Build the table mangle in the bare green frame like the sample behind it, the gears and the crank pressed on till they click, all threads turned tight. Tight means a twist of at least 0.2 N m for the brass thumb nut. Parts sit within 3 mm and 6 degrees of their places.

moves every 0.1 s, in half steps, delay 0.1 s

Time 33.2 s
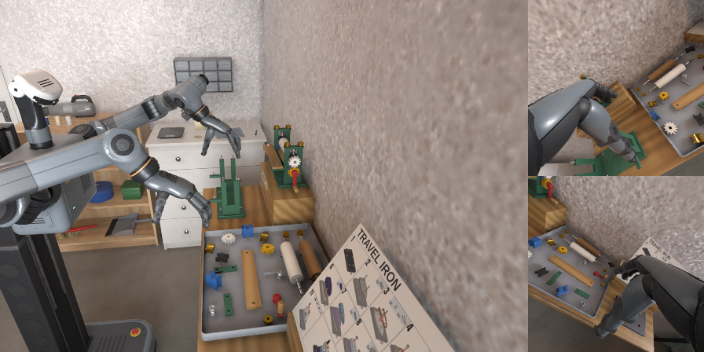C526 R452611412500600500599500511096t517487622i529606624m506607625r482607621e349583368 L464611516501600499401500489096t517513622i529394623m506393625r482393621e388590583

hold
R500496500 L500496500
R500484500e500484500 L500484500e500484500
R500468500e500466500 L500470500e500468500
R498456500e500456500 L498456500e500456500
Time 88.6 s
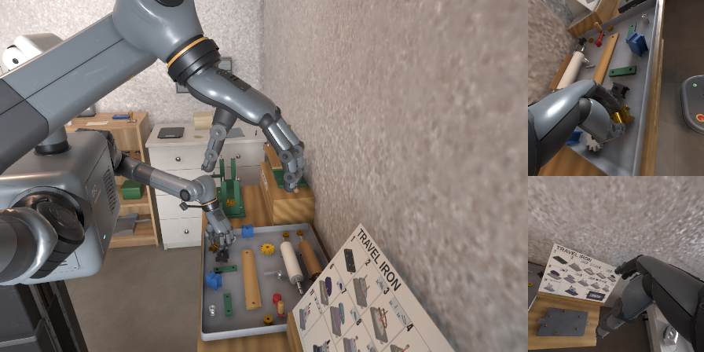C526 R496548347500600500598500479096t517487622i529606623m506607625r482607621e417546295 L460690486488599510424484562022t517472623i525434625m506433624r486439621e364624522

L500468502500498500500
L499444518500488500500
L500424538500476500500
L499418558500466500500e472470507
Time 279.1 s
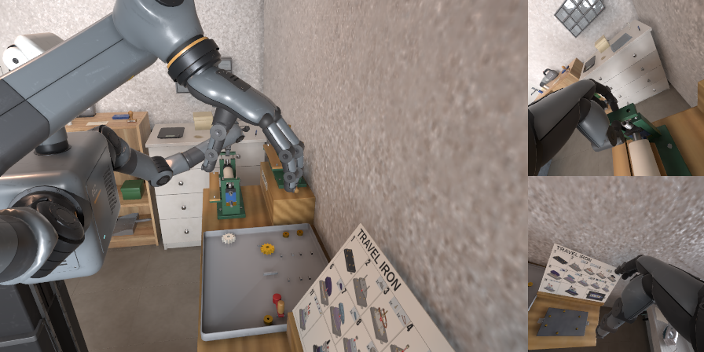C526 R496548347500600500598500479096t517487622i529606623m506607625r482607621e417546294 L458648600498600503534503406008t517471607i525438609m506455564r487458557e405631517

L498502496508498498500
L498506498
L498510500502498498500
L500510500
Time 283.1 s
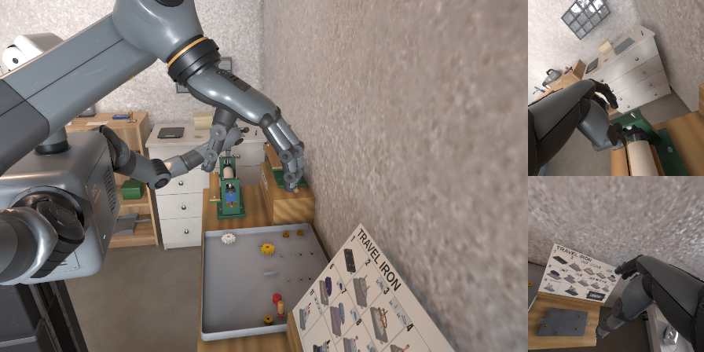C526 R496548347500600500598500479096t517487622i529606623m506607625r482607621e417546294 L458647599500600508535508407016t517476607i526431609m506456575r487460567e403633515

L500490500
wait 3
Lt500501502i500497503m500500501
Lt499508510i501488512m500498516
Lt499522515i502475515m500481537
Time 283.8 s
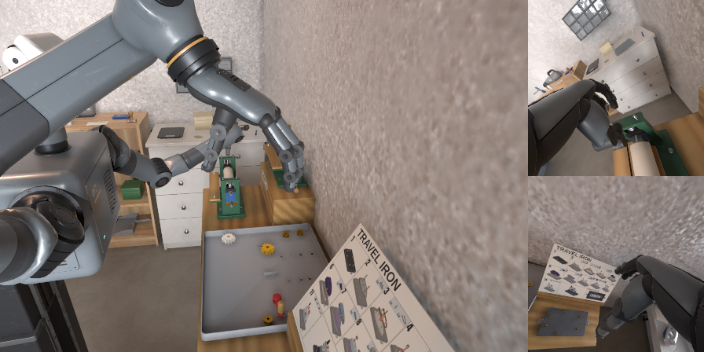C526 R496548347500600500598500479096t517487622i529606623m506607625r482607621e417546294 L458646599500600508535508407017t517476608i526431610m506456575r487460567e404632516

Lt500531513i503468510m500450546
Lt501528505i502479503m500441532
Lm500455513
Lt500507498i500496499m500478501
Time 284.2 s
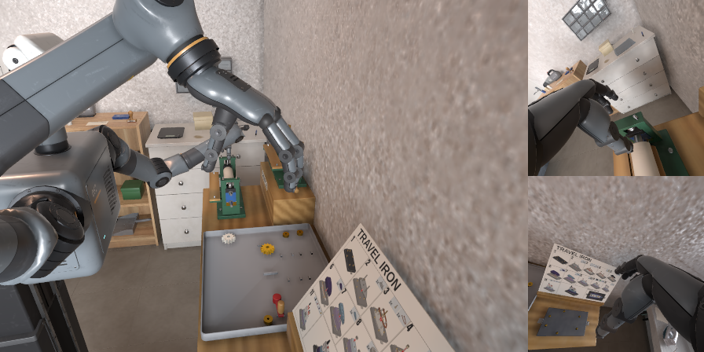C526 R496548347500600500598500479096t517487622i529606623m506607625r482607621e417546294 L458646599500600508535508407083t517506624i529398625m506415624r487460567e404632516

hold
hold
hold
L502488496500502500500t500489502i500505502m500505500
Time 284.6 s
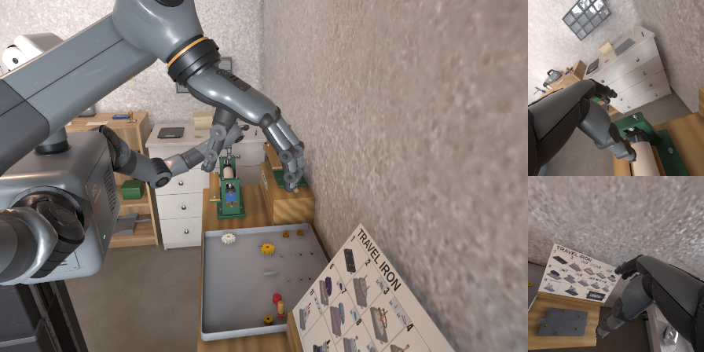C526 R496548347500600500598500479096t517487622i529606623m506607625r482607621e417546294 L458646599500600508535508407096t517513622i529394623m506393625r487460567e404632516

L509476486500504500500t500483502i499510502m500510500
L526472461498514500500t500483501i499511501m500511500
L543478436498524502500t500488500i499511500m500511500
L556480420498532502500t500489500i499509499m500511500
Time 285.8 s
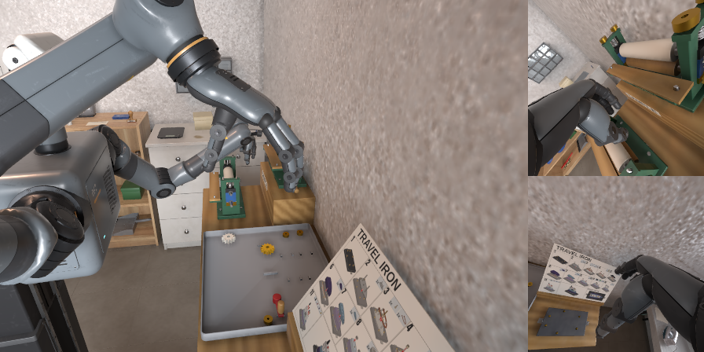C526 R496548347500600500598500479096t517487622i529606623m506607625r482607621e418546294 L488635555502600504476504403038t517481624i526427625m506427625r487460567e410638507

L562488413498534500500t500497499i500502499m500502499
L562500413496534500500t500499500i500500499m500500499e523500485
L558516417498534502500t500499500i500499500
L553540424498532502500m500499500
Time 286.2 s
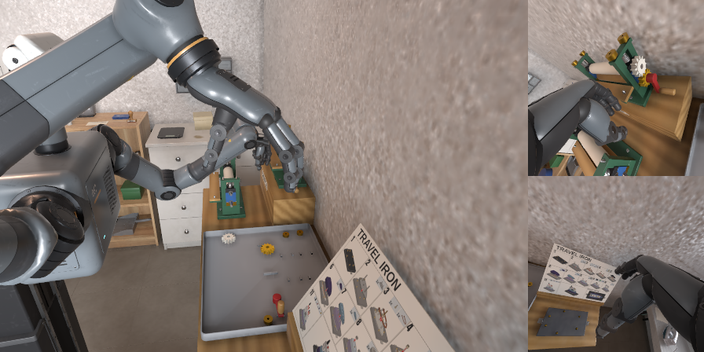C526 R496548347500600500598500479096t517487622i529606623m506607625r482607621e417546294 L502633536502600502452502412032t517478623i526429624m506429624r487460567e416638503

L549562428498528500500
L547572432498526500500i500501500
L547574432498526502500
L547574434498528502500
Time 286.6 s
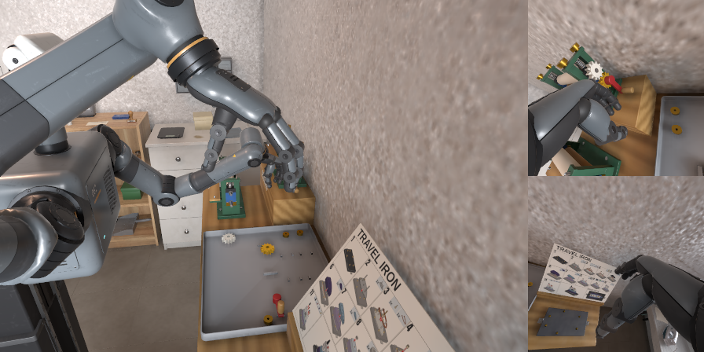C526 R496548347500600500598500479096t517487622i529606623m506607625r482607621e417546294 L513646521501600501435501424033t517478623i526429625m506429624r487460567e417641498

L545576436498526500500
L541582442498524500500
L534588451500520500500
L519594469500512500500
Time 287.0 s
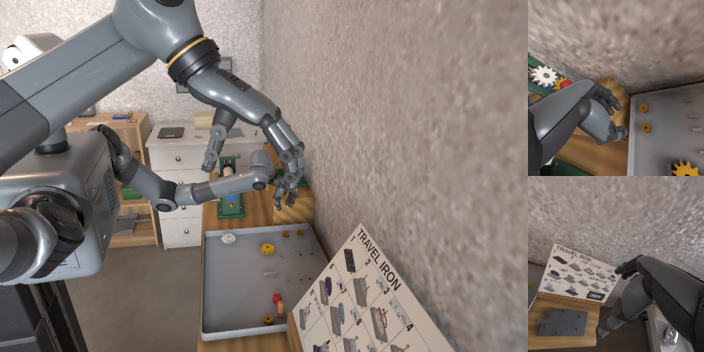C526 R496548347500600500598500479096t517487622i529606623m506607625r482607621e417546294 L522664507499600500422499438032t517478623i526429625m506429624r487460567e417644493

L507592488
L500572500
L500544502e490504502
L498520502500500498500
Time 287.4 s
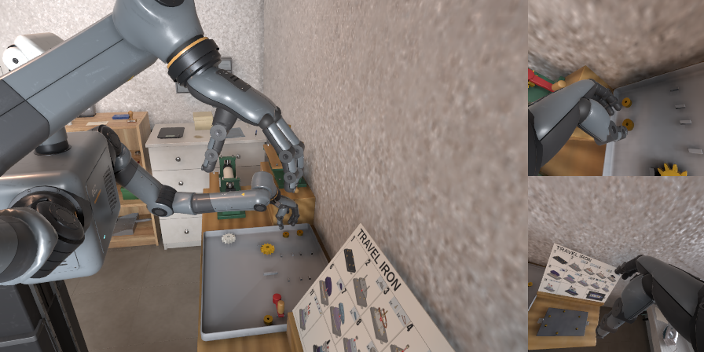C526 R496548347500600500598500479096t517487622i529606623m506607625r482607621e417546294 L524681504499600500420499441032t517478623i526429625m506429624r487460567e415646490

L498508502
L500500500
hold
hold
L500500500
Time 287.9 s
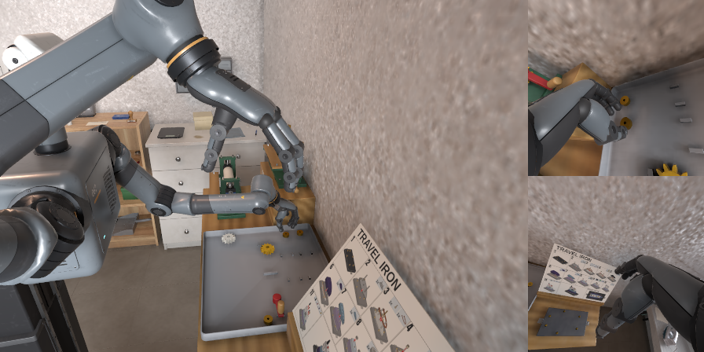C526 R496548347500600500598500479096t517487622i529606623m506607625r482607621e417546294 L524682505500600500420500441032t517478623i526429625m506429624r487460567e414647490

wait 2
L500508500
L500518500
L500530500
L500534500
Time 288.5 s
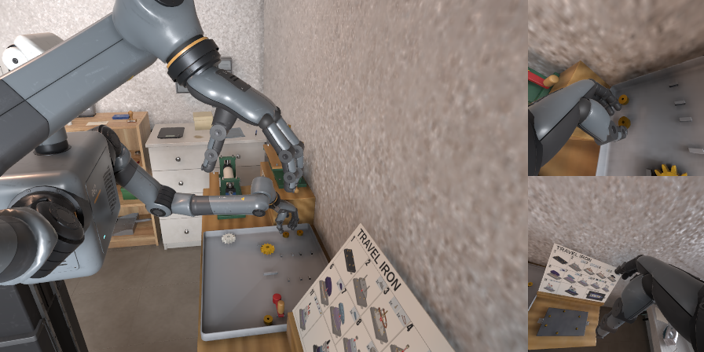C526 R496548347500600500598500479096t517487622i529606623m506607625r482607621e417546294 L524685505500600500420500441032t517478623i526429625m506429624r487460567e414647490

L498530498
L498522500
L500512500
hold
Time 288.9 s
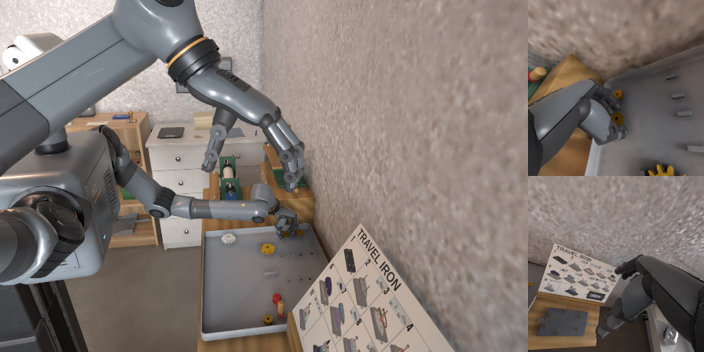C526 R496548347500600500598500479096t517487622i529606623m506607625r482607621e417546294 L524691505500600500420500441032t517478623i526429625m506429624r487460567e414647489

hold
Lt500498500i500502500m500502500
Lt500492500i499508500m500508500
Lt500496500i500503500m500503500
Lt500494499i500502500r500500499
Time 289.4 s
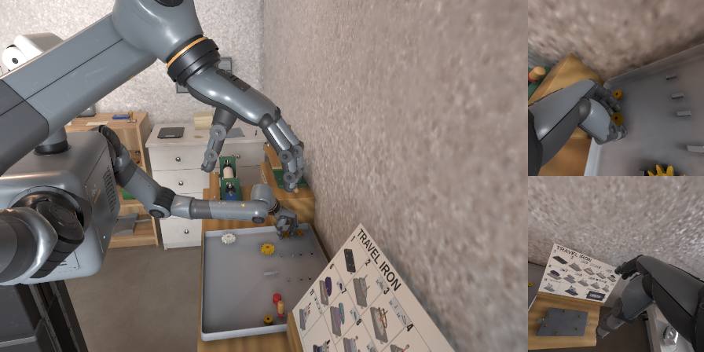C526 R496548347500600500598500479096t517487622i529606623m506607625r482607621e417546294 L524691504500600500420500441026t517475624i525433625m506433624r487460567e414647489

Lt501490498i500504499m500503499r500500497
Lt501486496i499506498m500506498
Lt501489497r500500497
Li500505499r500500497
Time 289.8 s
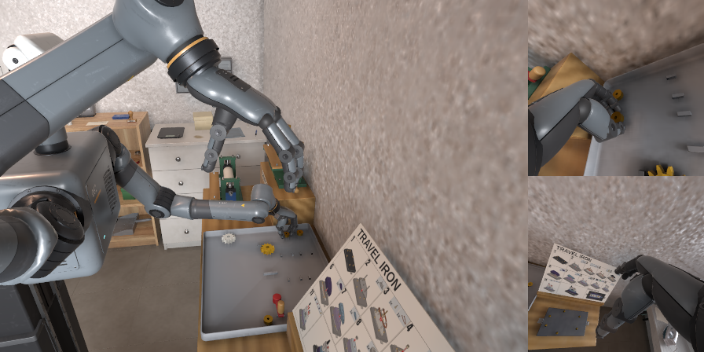C526 R496548347500600500598500479096t517487622i529606623m506607625r482607621e417546294 L524691505500600500420500441018t517469623i525436624m506434624r487460564e414647489

Lm500505498r500500497
Lr500500497
Lr500500497
hold
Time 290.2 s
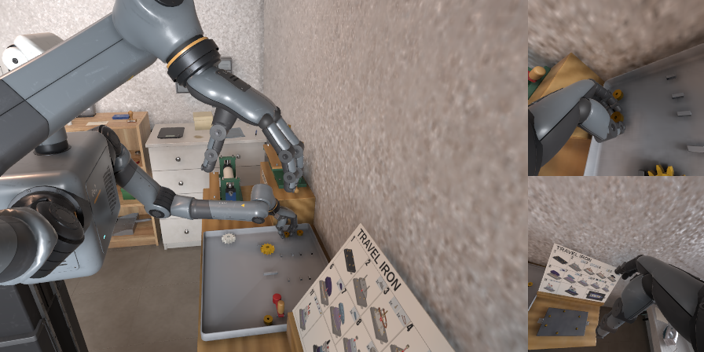C526 R496548347500600500598500479096t517487622i529606623m506607625r482607621e417546294 L524691504500600500420500441018t517469622i525436624m506434624r487460560e414647489

Lt500491498i500505499m500506499r500499498
L500498500
L500486500
L500468500t501489497i500506498m500506498r500499499
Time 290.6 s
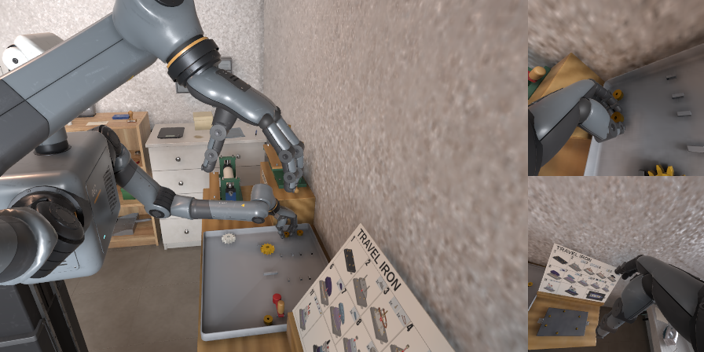C526 R496548347500600500598500479096t517487622i529606623m506607625r482607621e417546294 L524691504500600500420500441018t517469623i525436624m506435624r487459558e414647489

L500438500
L498414502
L490400506
L477400513
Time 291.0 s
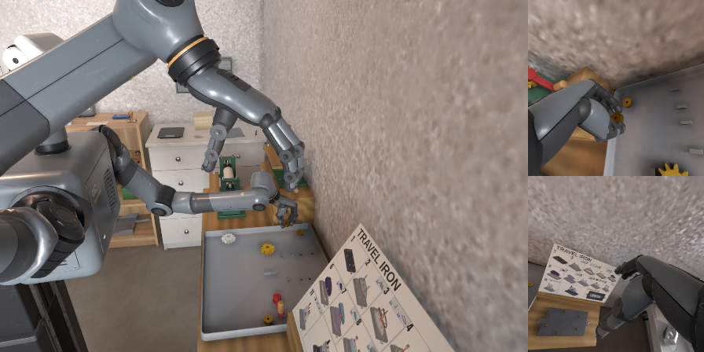C526 R496548347500600500598500479096t517487622i529606623m506607625r482607621e417546294 L523676505500600500420500441017t517469623i525437624m506435624r487458557e414646490

L457408524
L438420537500498502500e473498531
L426434543e461500532
L422442547
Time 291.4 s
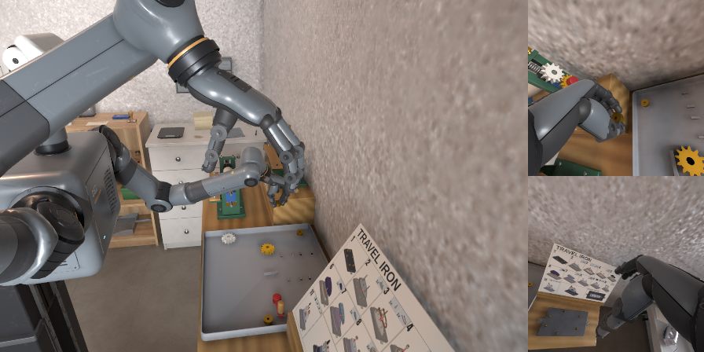C526 R496548347500600500598500479096t517487622i529606623m506607625r482607621e417546294 L513657511500600500420500440017t517469623i525437624m506435624r487458557e412645495

L416452550
L412460552500498502500
L412464552
L411466554500498500500
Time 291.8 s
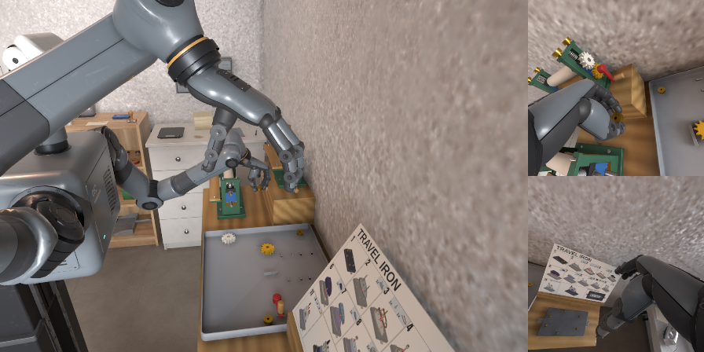C526 R496548347500600500598500479096t517487622i529606623m506607625r482607621e417546294 L495647521500600500421500439017t517469623i525437624m506435624r487458557e401646500

L409466554500498500500
L410466552
L410468552500498502500
L414476550500496502500
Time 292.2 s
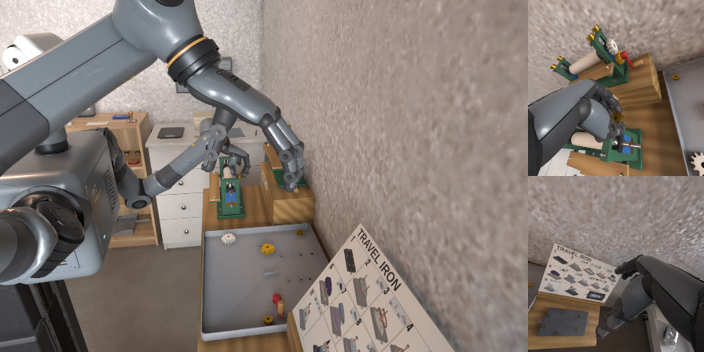C526 R496548347500600500598500479096t517487622i529606623m506607625r482607621e418546294 L476640533500600500421500439017t517469623i525437624m506435624r487458557e388647503

L426496543
L444516534
L469528519
L490528508
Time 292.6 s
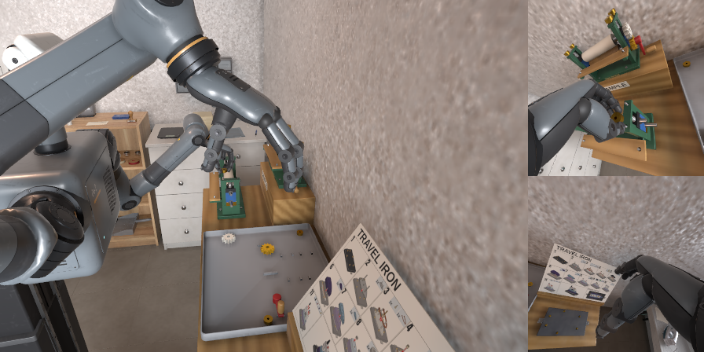C526 R496548347500600500598500479096t517487622i529606623m506607625r482607621e418546294 L461640541500600499422500437017t517469623i525437624m506435624r487458557e378648502

L498518502
L500508500
hold
hold
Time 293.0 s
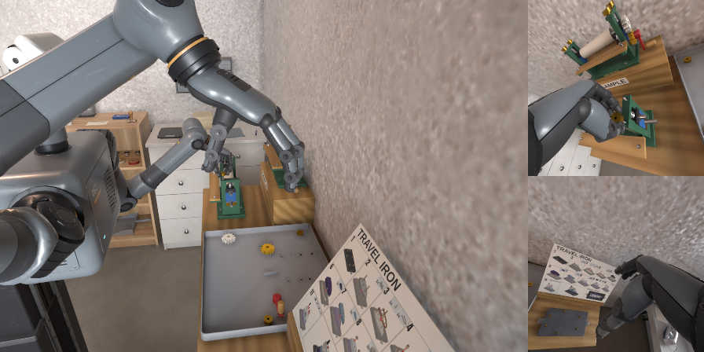C526 R496548347500600500598500479096t517487622i529606623m506607625r482607621e417546294 L461644541500600499422499437017t517469623i525437624m506435624r487458557e375649500

Lt502488497i500504499m500507497r500499499
hold
hold
L500502498
L500506498
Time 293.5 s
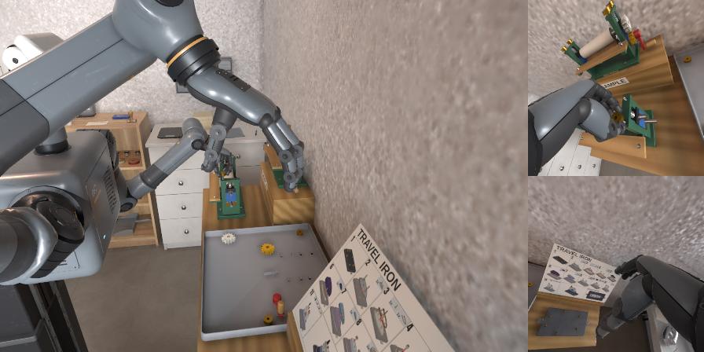C526 R496548347500600500598500479096t517487622i529606623m506607625r482607621e417546294 L461644541500600499422499437017t517469623i525436624m506435624r486457556e375649500

L500510498
L500512498
L500512498
L500512500
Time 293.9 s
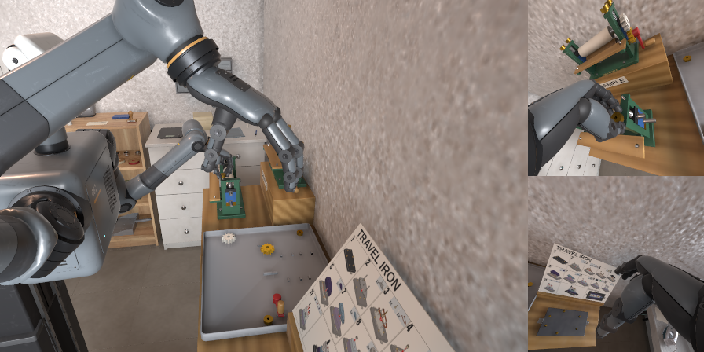C526 R496548347500600500598500479096t517487622i529606623m506607625r482607621e417546294 L461646541500600500422499437017t518469623i525436624m506435624r486457556e374649499

L500510500
L500500500
hold
hold
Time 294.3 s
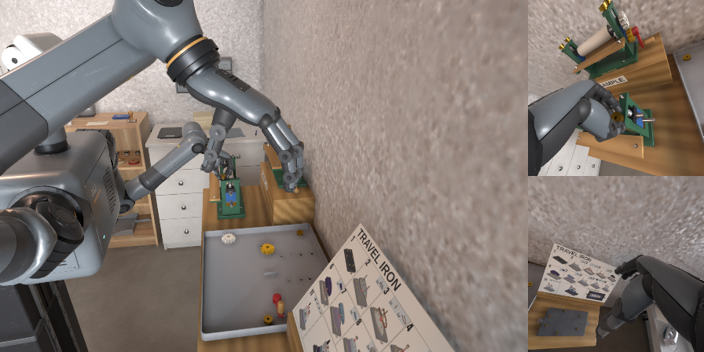C526 R496548347500600500598500479096t517487622i529606623m506607625r482607621e417546294 L461647541500600500422500437017t518469623i525436624m506435624r486457556e374649498

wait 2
Lt500489497i500505499
hold
Le487492511
Le469476531
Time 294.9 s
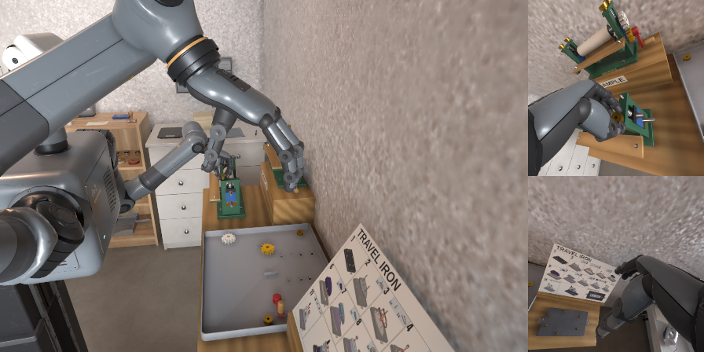C526 R496548347500600500598500479096t517487622i529606623m506607625r482607621e417546294 L461647541500600500422499437017t517469623i525436624m506435624r486457556e374649498

Le456464542
Le454456544
Le456452544
L500502500e464458534
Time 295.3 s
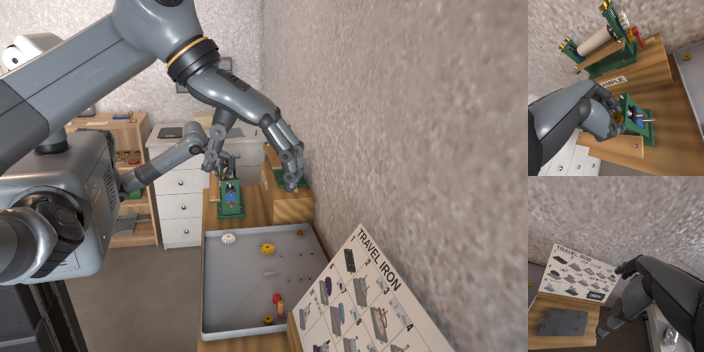C526 R496548347500600500598500479096t517487622i529606623m506607625r482607621e418546294 L461647541500600500422500437017t517469623i525436624m506435624r486457556e366642506

Le481478517
hold
hold
L500500500498524500500
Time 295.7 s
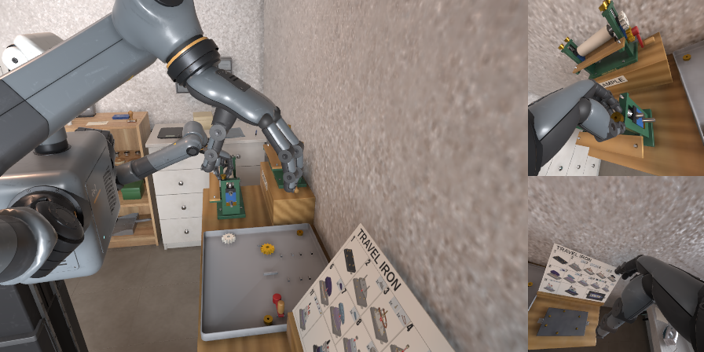C526 R496548347500600500598500479096t517487622i529606623m506607625r482607621e418546294 L461647541500600500422500437017t517469623i525436624m506435624r486457556e361637511

L500500502500552500500t501481493i499509497m500510496r500500501
L500500502500576498500t502472489i499513496m500514495
L500500502500592498500t502471488m500514494
L500500504500602500500i499513496
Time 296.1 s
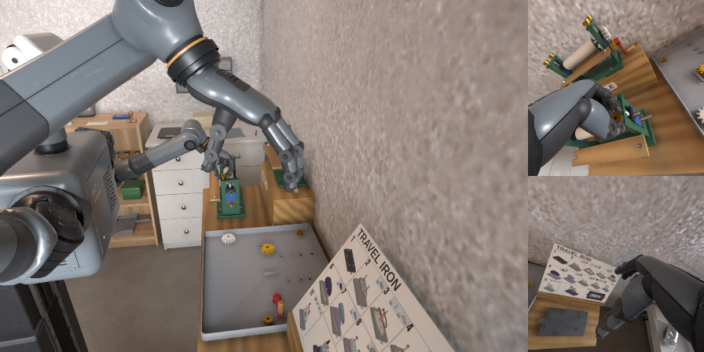C526 R496548347500600500598500479096t517487622i529606623m506607625r482607621e418546294 L461647541500600499406499466016t517469623i525437624m506436624r486457557e358634512

L502500504500604500500m500515494r500500499e530470537
L502500504500602500500
L502500502500602498500
L504500502500604500500
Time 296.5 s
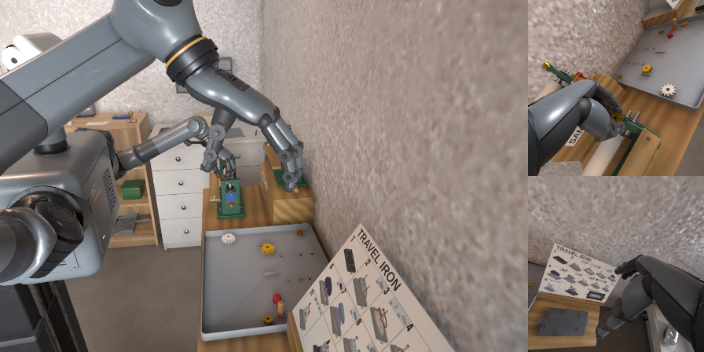C526 R496548347500600500598500479096t517487622i529606623m506607625r482607621e418546294 L460647541500600500408500540016t517469623i525438624m506436624r486457556e363627520

L504500502500602500500t502478492i499509497m500511496
L504500500500586500500t501492498i500503499m500504499e558448537
L504500500500564500500t500501500i500499500m500499500e537438534
L502500500500536502500i500498500m500498500
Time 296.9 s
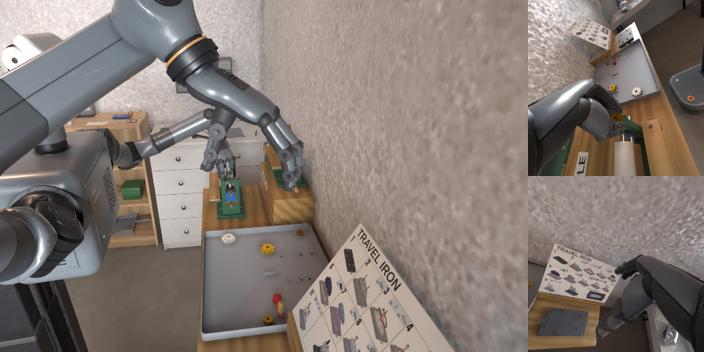C526 R496548347500600500598500479096t517487622i529606623m506607625r482607621e418546294 L460647542501600500457501590016t517469623i525438624m506436624r486457556e376618528

L502500500500508502500t499501500i500498500m500497500e506482508
L502500498500476500500t499501500i500498500m500497500
L500500498500446500500t499504499i500496500m500496500r500501502
L500502498500416500500t499504499i500496500m500498500r500501505
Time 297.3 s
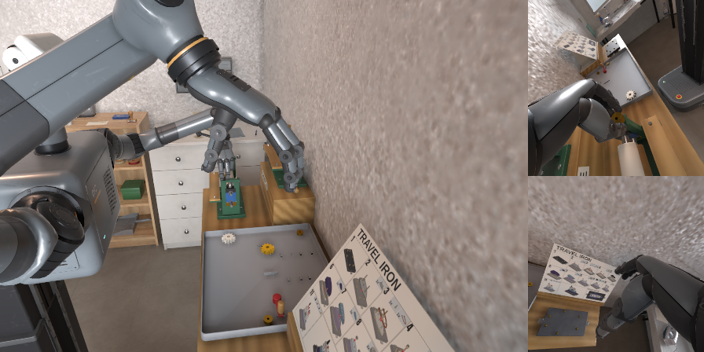C526 R496548347500600500598500479096t517487622i529606623m506607625r482607621e417546294 L461646542500600500464500593023t517473624i525435624m506433624r486457556e377613530

L500502498500396500500t499504500r500501505
L498500498500388500500t500502500i500498500r500501505
L498498500500384500500t500500501m500499500r500501505
L500498500500384500500r500501505e441520465
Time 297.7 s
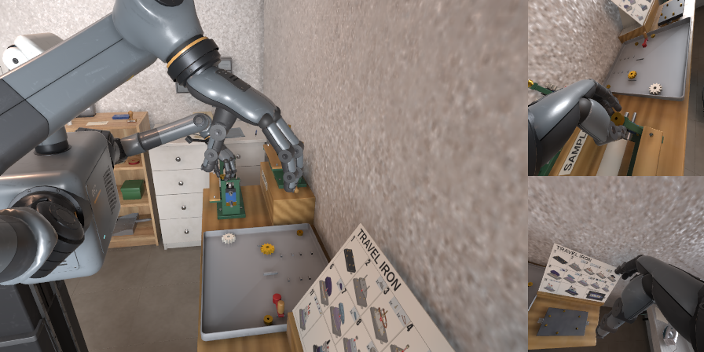C526 R496548347500600500598500479096t517487622i529606623m506607625r482607621e417546294 L461647541499600500412500547030t516477623i526431624m506431624r487458561e360616525

L502500498500386500500
L504502498500386500500
L504500500502386500500
L504500500502384500500
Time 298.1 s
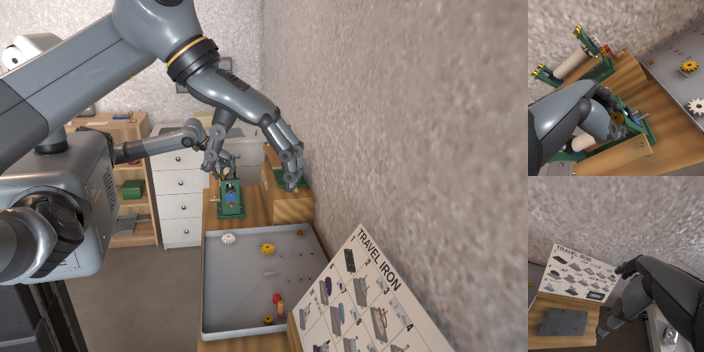C526 R496548347500600500598500479096t517487622i529606623m506607625r482607621e417546294 L461647541499600498406499465030t516476624i526430624m506430624r487459566e352620520

L502500500502388500500t500496499i500502500m500502500
L502500502502404500500t500494499i500504500m500504500
L502498502502426500500t500495500i500504500
L500498500502458502500t500497500i500504500m500504500
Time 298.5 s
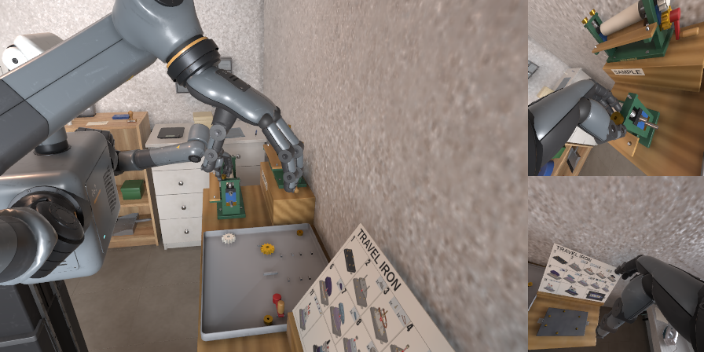C526 R496548347500600500598500479096t517487622i529606623m506607625r482607621e417546294 L461647541501600499459499409025t517473623i525432624m506432624r487459566e363625521

Lt500502500i500504500m500504500
Li500504500m500499500
Li500505500m500499500
L500500500500504500500t501489498i500504499m500505498r500500499
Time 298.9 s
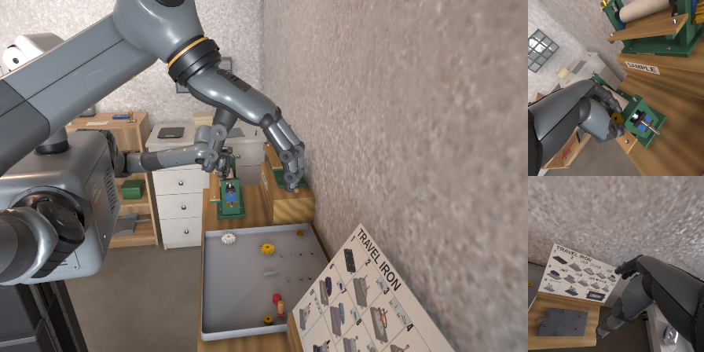C526 R496548347500600500598500479096t517487622i529606623m506607625r482607621e417546294 L461647542501600500477500403021t516473623i525436625m506434625r487459566e368627522

L500500500500528500500t502477493i499510496m500511496r500500497
L498500498500556500500t504470489i499514494m500515494
L496500500500584500500t503478492i499510496m500510496r500500497
L496500500500604500500t502480493i499509497r500500497
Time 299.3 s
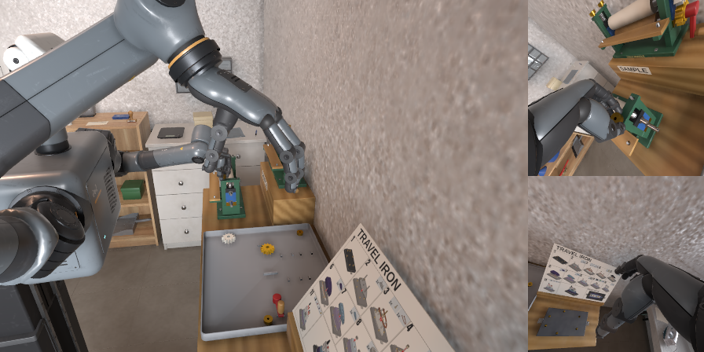C526 R496549347500600500598500479096t517487622i529606623m506607625r482607621e417546294 L461647541500600499457499410016t517469623i525438624m506436624r487459564e363625521

L496500500500612500500t502478492i499511496m500511495
L498500502500614498500t502475490i499513495m500513494r500500497
L498500502500616498500t502474490i499514495m500514494r500500497
L498500502500616498500e521474523
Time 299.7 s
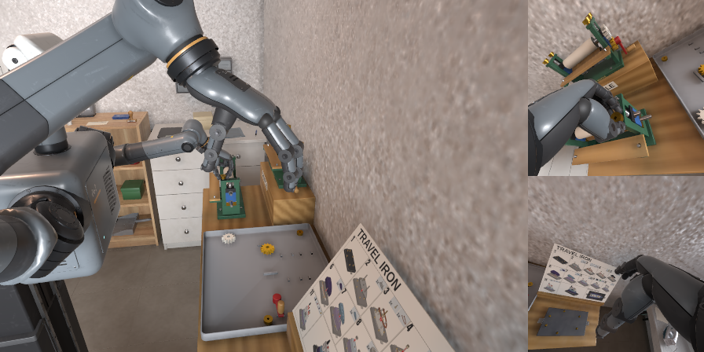C526 R496548347500600500598500479096t517487622i529606623m506607625r482607621e417546294 L461647541499600499405499468016t518469623i525438624m506436624r487459561e352620520

L500500504500614500500r500499497
L500500502498616500500
L502500502498616500500
L502498502498612500500t501480493i499510497m500510496
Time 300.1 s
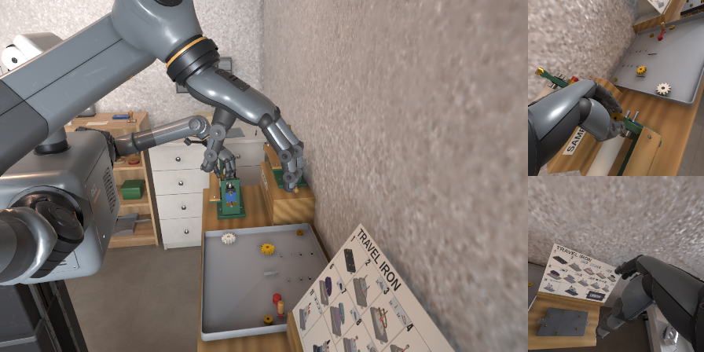C526 R496548347500600500598500479096t517487622i529606623m506607625r482607621e418546294 L460647541499600500413499550016t518469623i525438624m506436624r487458557e360614526

L502498502500596500500t500493498i500503499m500503499
L502498502500574500500t500501500i500499500m500499500r500500501
L502498500500542500500t500501500i500499500m500499500
L502498500500510500500t499501500i500498500m500498500
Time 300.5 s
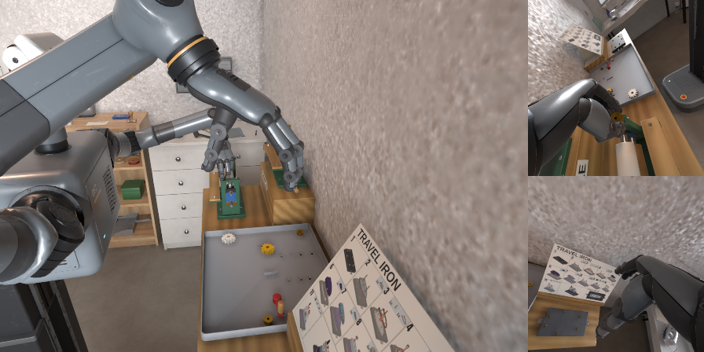C526 R496548347500600500598500479096t517487622i529606623m506607625r482607621e418546294 L460647542500600500466500594018t518470623i525437624m506435624r487458557e376610531

L500500500500476500500t499501500i500498500m500497500
L500500498500446500500t499502500i500497500m500497500
L498500498500416502500m500499500
L498500498500396502500t500502499
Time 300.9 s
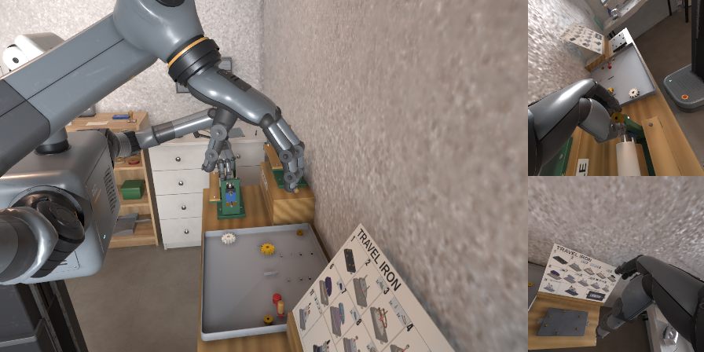C526 R496548347500600500598500479096t517487622i529606623m506607625r482607621e418546294 L461647542500600500453500589023t517473623i525434624m506433624r487458558e373611531

L498500498500388500500e411520466
L500498498500386498500
L502500498500384498500t500501500i500499500m500499500r500501503
L502500498500386500500t500501501i500498500r500501505e463518474
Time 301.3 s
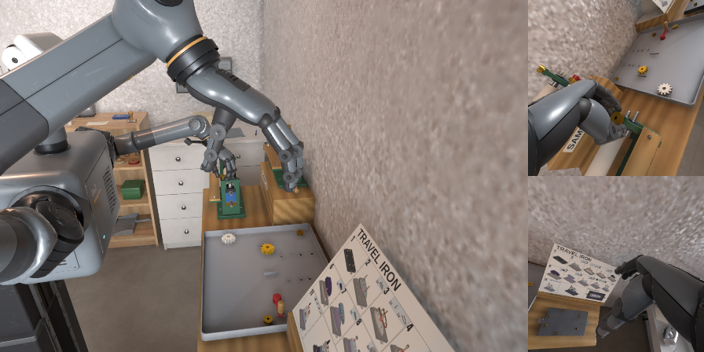C526 R496548347500600500598500479096t517487622i529606623m506607625r482607621e418546294 L460647542499600500404499528026t517475622i525433624m506433624r487458558e355614525

L502500498500386500500r500501506
L504500500502384500500m500499501r500501506
L504502500502384500500i500499500
L504500500502388500500t500498500i500502500m500502500
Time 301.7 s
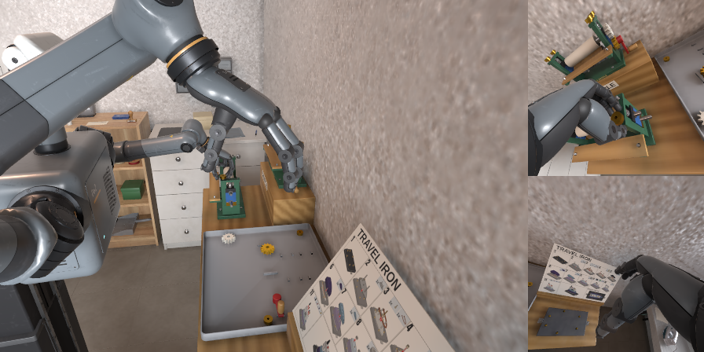C526 R496548347500600500598500479096t517487622i529606623m506607625r482607621e418546294 L461647541499600499416499446028t517476623i526431624m506431624r487460564e352618521

L502500502502404500500t500496500i500504500m500505500
L500498502502426502500t500496500m500505500
L500500502502460502500t500496500i500504500m500505500
L500500500500486502500t500497500i500504500m500499500
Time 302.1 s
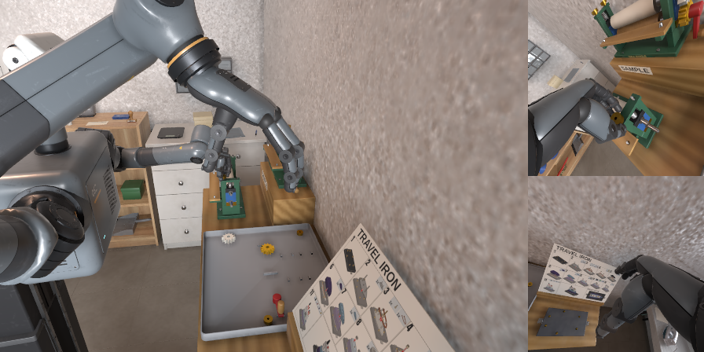C526 R496548347500600500598500479096t517487622i529606623m506607625r482607621e418546294 L461647542501600499471500404022t517473623i525434624m506434625r487460566e365622524

Lt500501500i500504500
Li500502500
Lt500490498i500504499m500507498r500499499
Lt501482495i499508497m500511496r500500497
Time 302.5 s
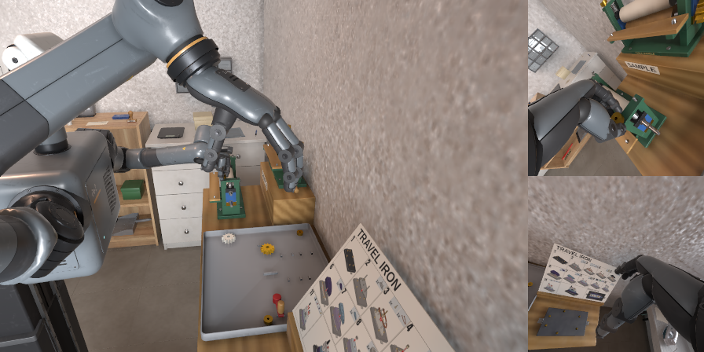C526 R496548347500600500598500479096t517487622i529606623m506607625r482607621e418546294 L461646542500600499477499403022t517473623i525436625m506433625r487460566e367623524

L498500500500516500500t501486496i500506498m500508497
L498500500500540500500t502485495i499507497m500508497r500500497
L498500500500570500500t502482494i499509497m500510496r500500497
L498502500500596500500t502479493i499510497m500511496r500500497
